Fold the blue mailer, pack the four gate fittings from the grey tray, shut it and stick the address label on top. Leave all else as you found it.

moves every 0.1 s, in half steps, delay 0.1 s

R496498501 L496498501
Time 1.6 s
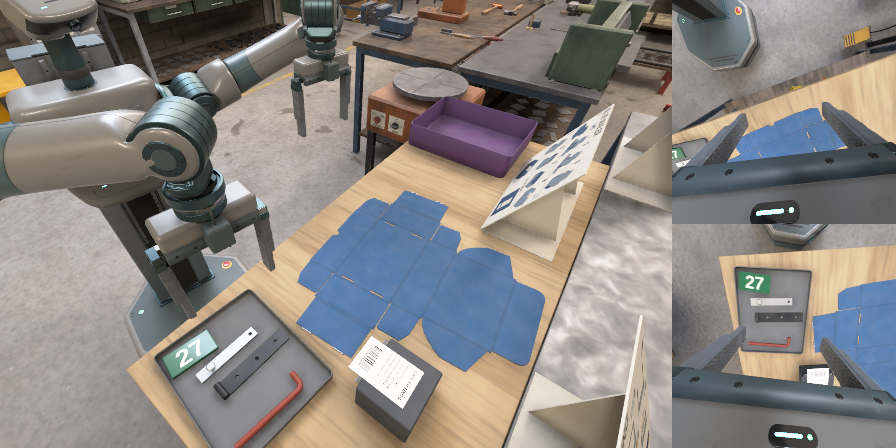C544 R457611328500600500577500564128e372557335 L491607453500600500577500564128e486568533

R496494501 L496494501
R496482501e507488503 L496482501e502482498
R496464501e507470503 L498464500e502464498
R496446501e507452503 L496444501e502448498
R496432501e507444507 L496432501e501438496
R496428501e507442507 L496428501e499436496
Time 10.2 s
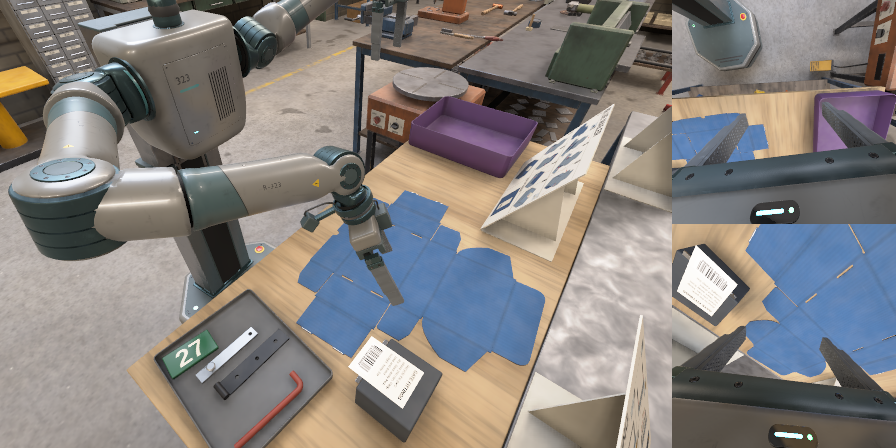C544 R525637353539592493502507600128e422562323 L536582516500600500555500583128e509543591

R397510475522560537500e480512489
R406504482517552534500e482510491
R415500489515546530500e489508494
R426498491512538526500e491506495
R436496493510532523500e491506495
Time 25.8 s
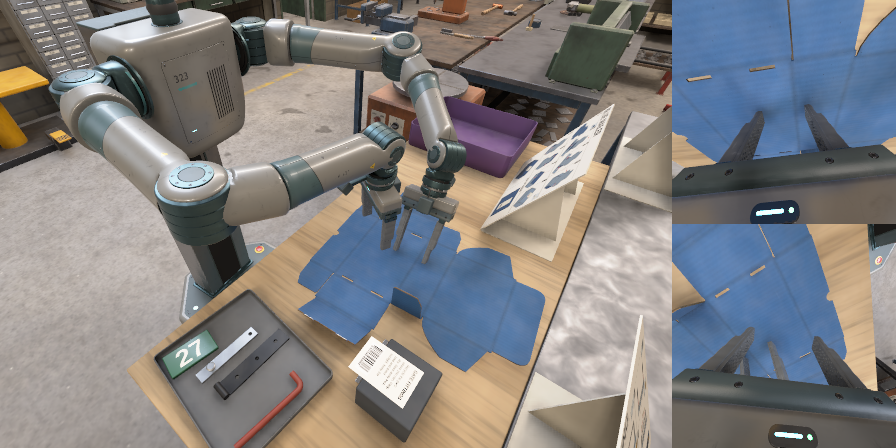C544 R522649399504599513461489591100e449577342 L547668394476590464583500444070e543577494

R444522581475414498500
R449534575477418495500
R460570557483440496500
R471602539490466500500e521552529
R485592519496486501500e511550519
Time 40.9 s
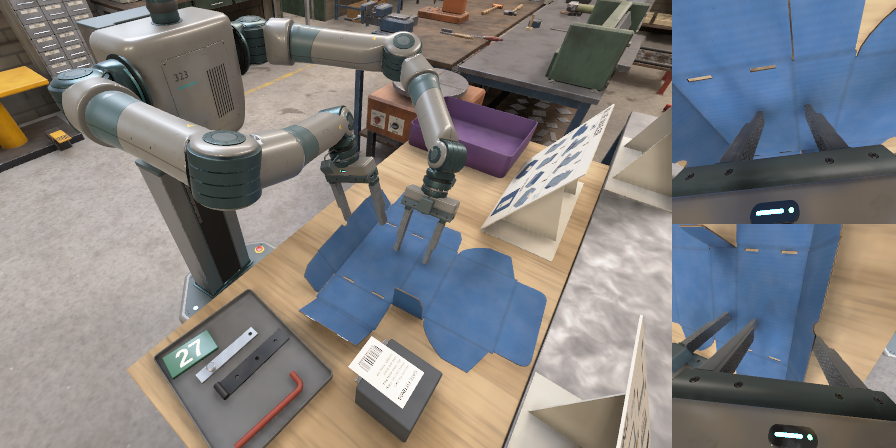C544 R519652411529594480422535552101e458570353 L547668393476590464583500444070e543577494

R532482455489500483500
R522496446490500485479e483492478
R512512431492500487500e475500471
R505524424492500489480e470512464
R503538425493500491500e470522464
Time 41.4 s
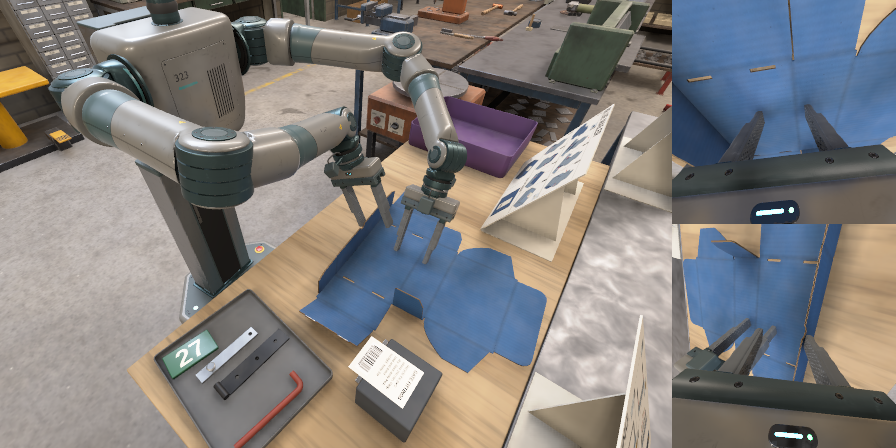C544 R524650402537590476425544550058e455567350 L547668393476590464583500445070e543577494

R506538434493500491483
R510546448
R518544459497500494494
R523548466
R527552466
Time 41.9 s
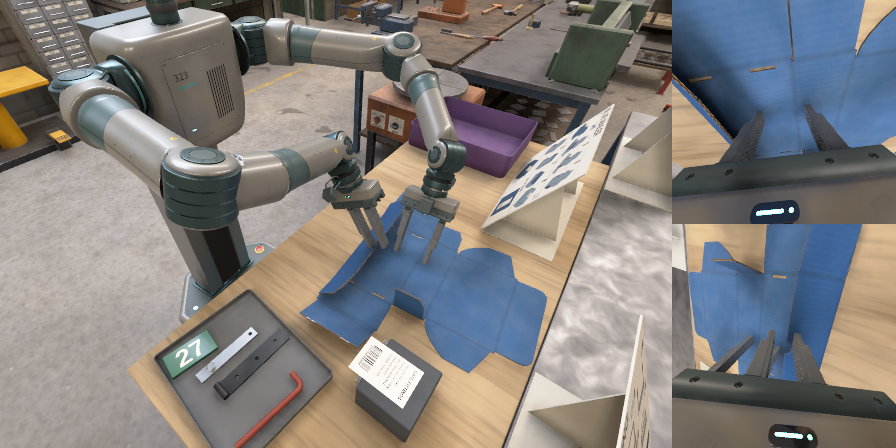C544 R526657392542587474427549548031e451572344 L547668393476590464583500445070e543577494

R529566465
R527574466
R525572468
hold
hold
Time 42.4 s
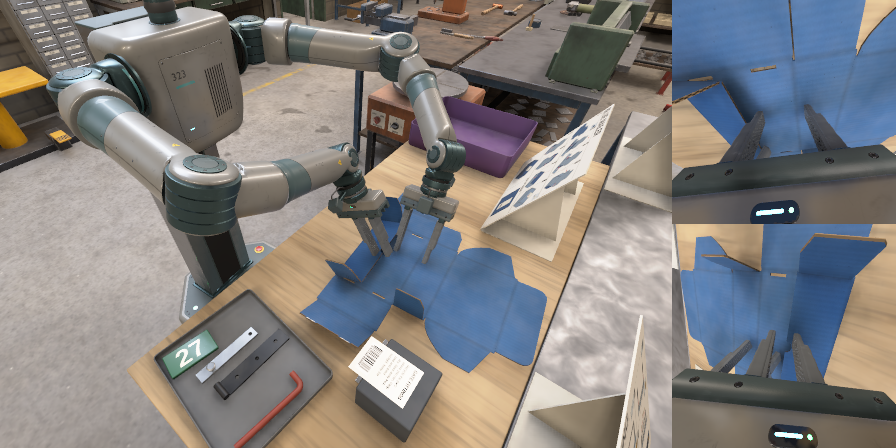C544 R528663390541588475427548549029e451577345 L547668393477590464583499445069e543578493

R505506495500500500500 L505506495500500500500
R505506495
hold
hold
hold
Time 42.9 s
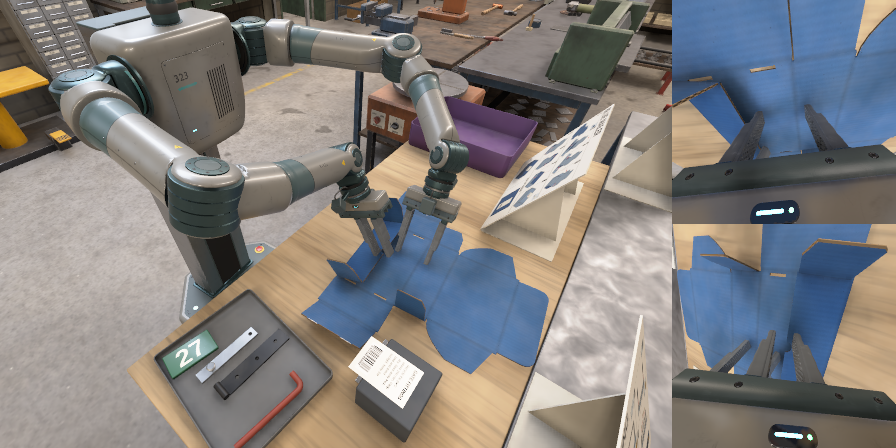C544 R529662390539589476426546549029e451576344 L548668393476590464583500445070e543578494

hold
hold
hold
R493502497495500495500 L496512501
R485492496493502491500 L496518501
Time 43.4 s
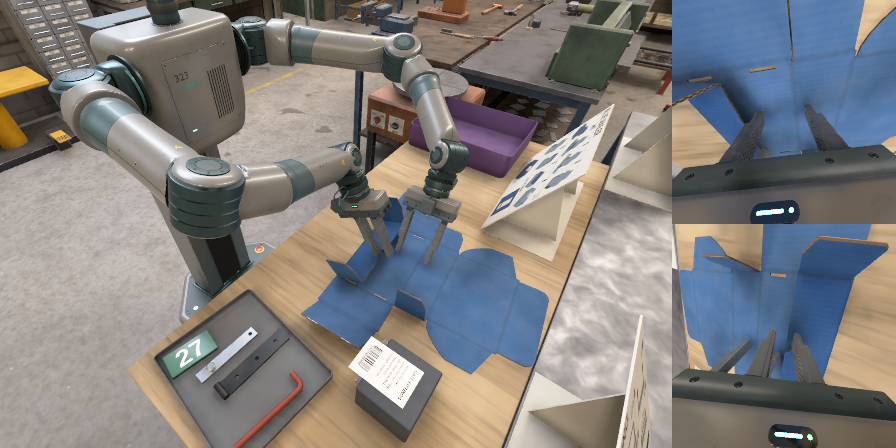C544 R529662390540588475427547549029e451576344 L548668393476590464583500445070e543578494

R472474504493502493500 L496522501
R459456512496502499500 L496526501
R450438520501500504500
R446428518505504507500 L496528501
R445440508517522507500e479462481
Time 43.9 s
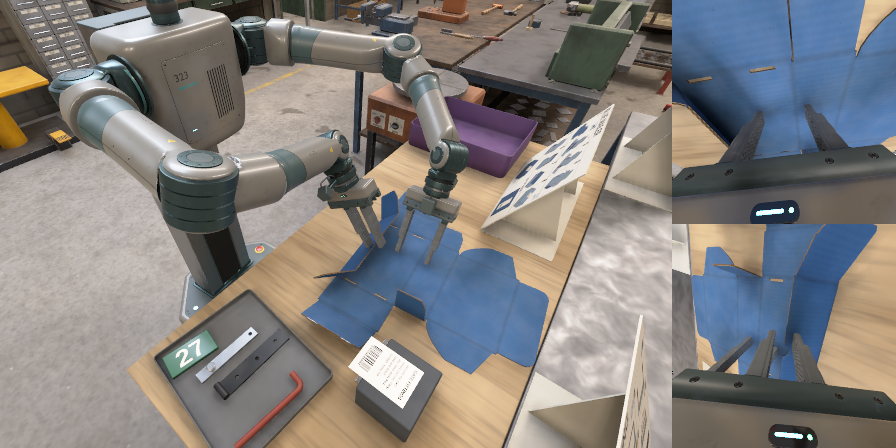C544 R522654392542586472428550548030e450572343 L548668393476590463583500445070e543578494

R443458498529544508500e472478474
R442474491538562508500e467502469
R441482487540570510500e465512467
R441486487542574510500e458518462
R441488487542574508500
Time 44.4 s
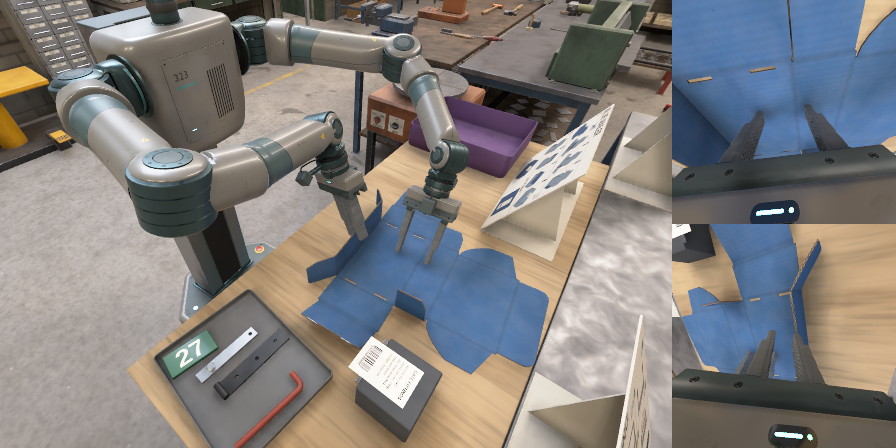C544 R511647392529594480448533579030e444568338 L548668393476590463583500445070e543578494

R441492487542574508500
R443496484542574508500
R441500485542572508500
R443504482542572508470
R443506484542572508500
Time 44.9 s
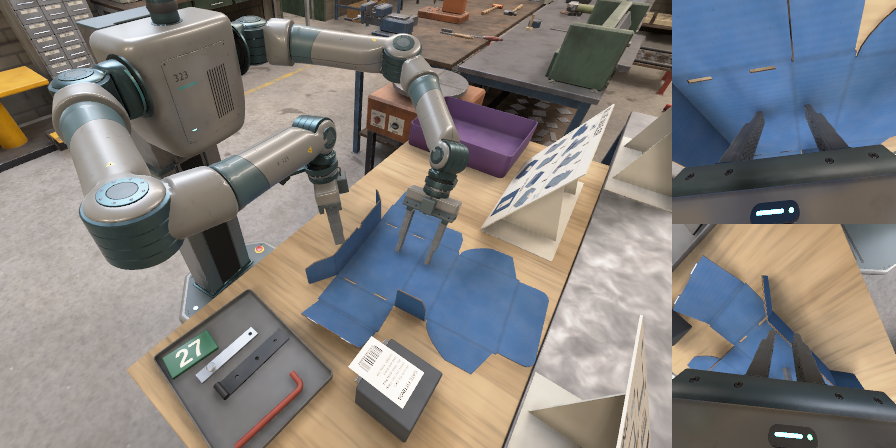C544 R499645389517598496495505600030e433573329 L548668393476590463583500445070e543578494

R445510484542574508500e416530454
R447514486542574510500e415532458
R455524485540570508500
R464552487531552505500
R472586490519532503500
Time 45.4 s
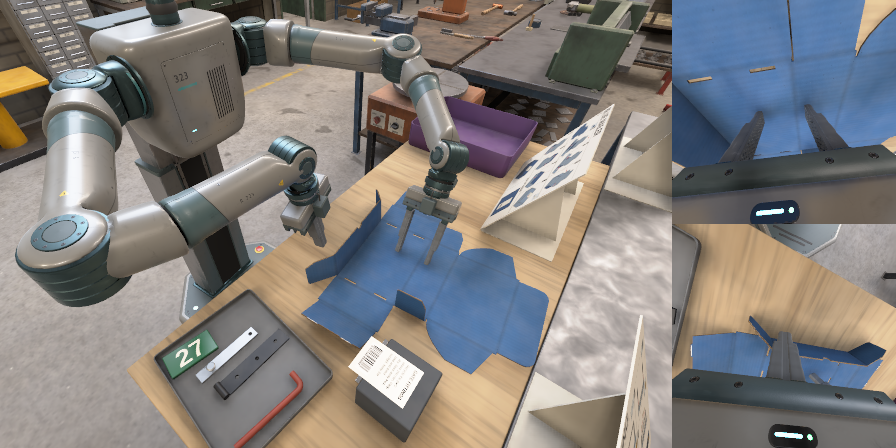C544 R489648386515597517545478587000e416580320 L548668393476590464583500445070e543578494

R483614494
R491620497
R498592498
hold
hold
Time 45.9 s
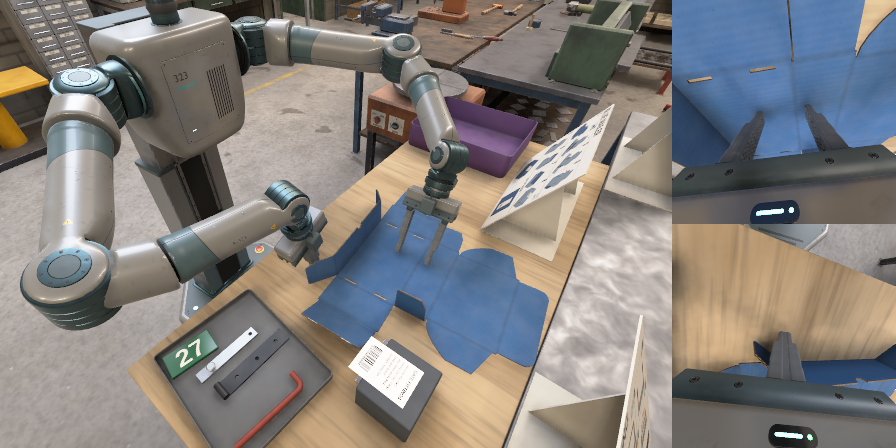C544 R486668385516597521553474581000e409594318 L548668393476590464583500445070e543578494

hold
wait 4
R500500502
R501500504
hold
hold
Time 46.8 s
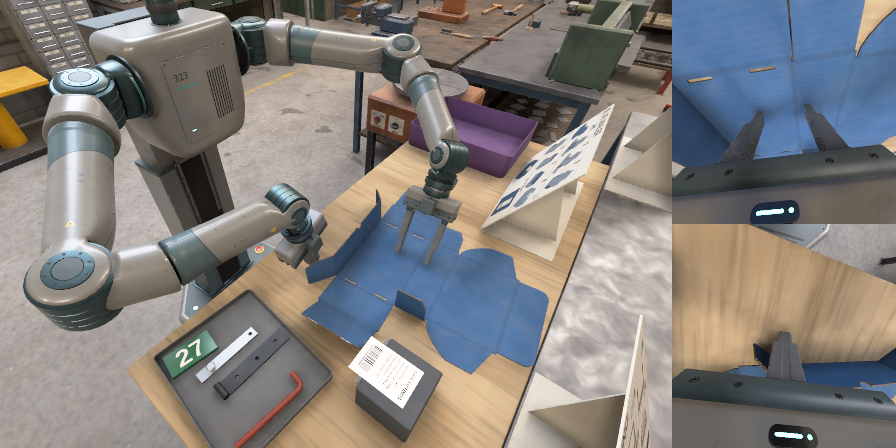C544 R486669385516597521553474581000e408595319 L548668393476590464583500445070e543578494

hold
R502500471
R506500445
R513500425
R521500422e480486491
R536500430e502484498
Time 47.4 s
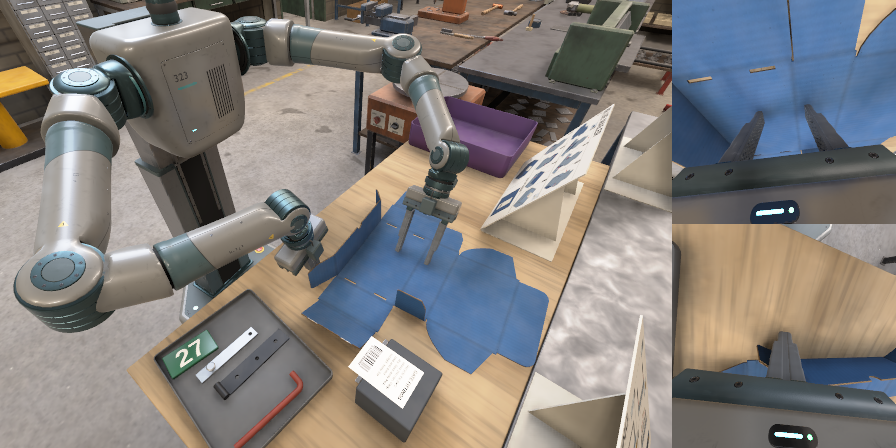C544 R486669378516597521553474581000e406595318 L548668393476590464583500445070e543578494

R550498442e521488505
R564498458
R575496474
R580498492 L492528503
R583498514
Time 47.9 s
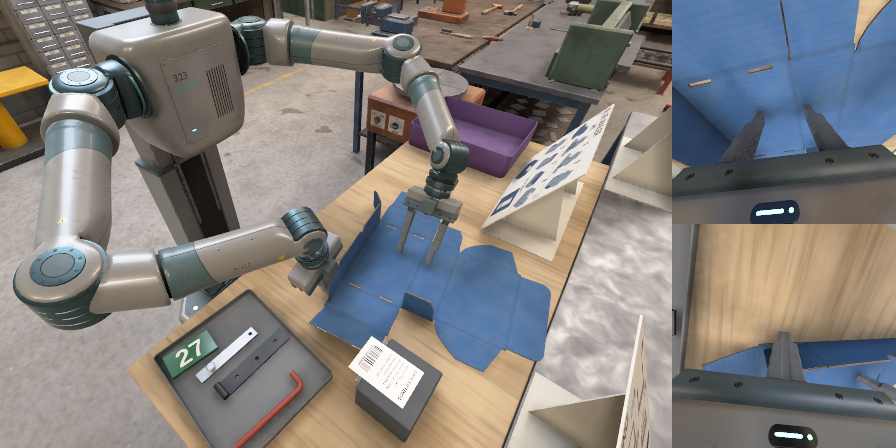C544 R495669367515597521553474581000e409592318 L549668392477590463584499445069e543578493

R572504534
R559502546
R545502554
R536502563
R520502564
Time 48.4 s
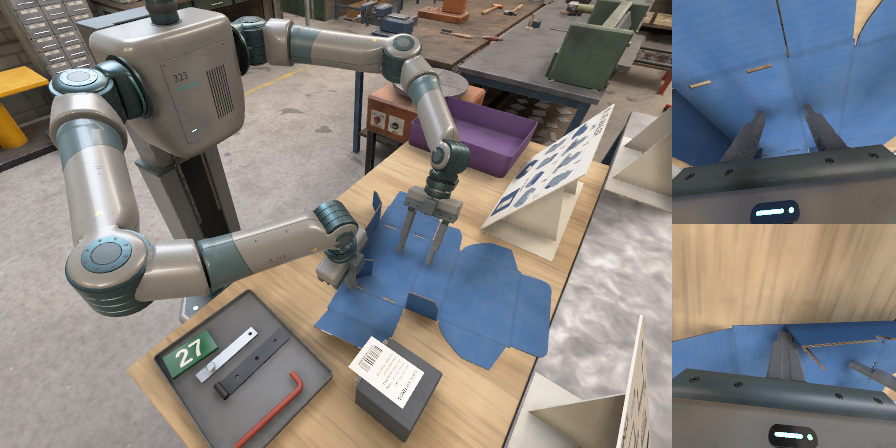C544 R508669372515597520553475581000e422593324 L549668392477590464584500445069e543578494

R505502560
R496502553e518502511
R490502544
R486502530
R487504520
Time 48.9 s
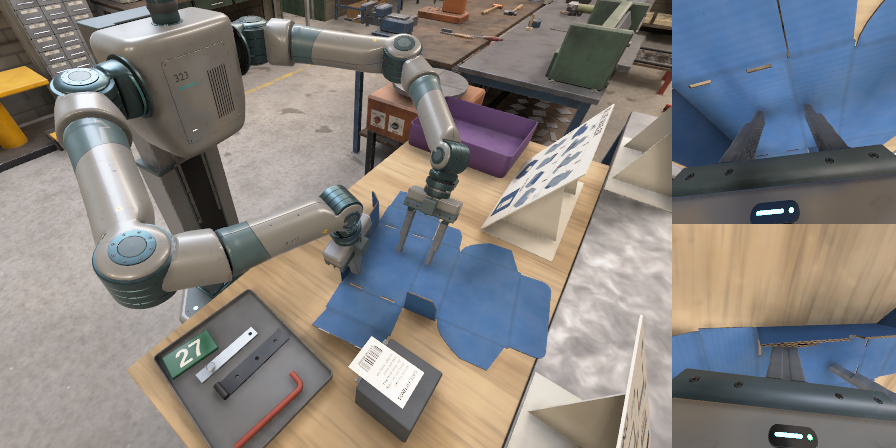C544 R511669382517597520553474581000e427594327 L549668393476590464583500444070e543578494

hold
hold
R505504477
R514504445
R512502419
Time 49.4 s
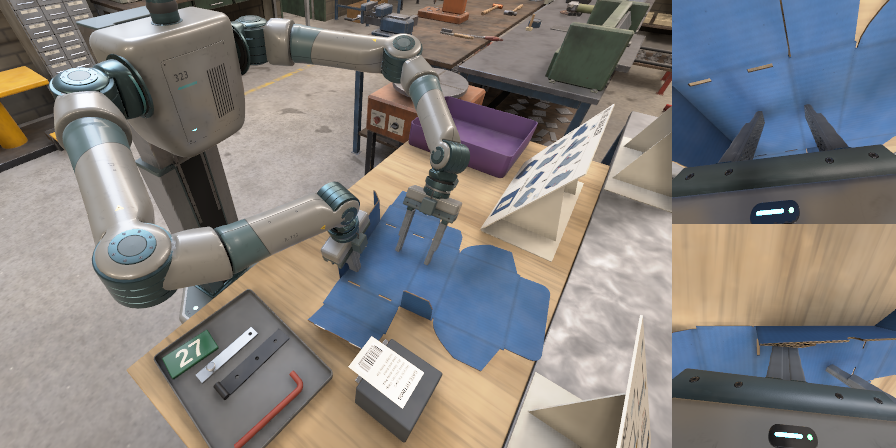C544 R511669384517596520553474581000e427594327 L548668393476590464583500444070e543578494

R499500411 L496524501
R478494422 L496506501
R464482439 L496482503502494500500
R466446461e462466473 L500444512507474505500e504450514
R471406484498500498500e477444479 L504404526512450510500e504414528
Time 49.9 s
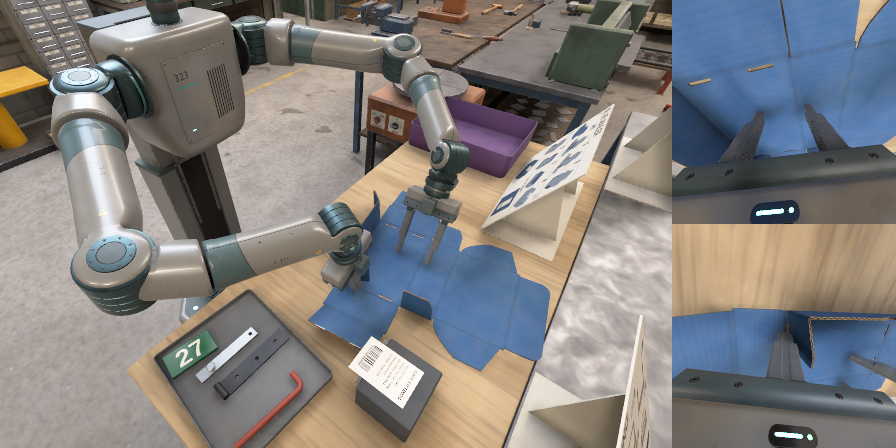C544 R510668369516596521553474581000e420593324 L548668393476590464583500444070e543578494

R486376502487500496500 L504378540517432516500e504394538
R506374513475498494500 L498384553519424519500e500396540
R547408527466498491500 L481410562521422521500e494402543
R587450537462498490540 L466438572521422521500e491406548
R614484545462498488540 L444466585521422521500e490418552
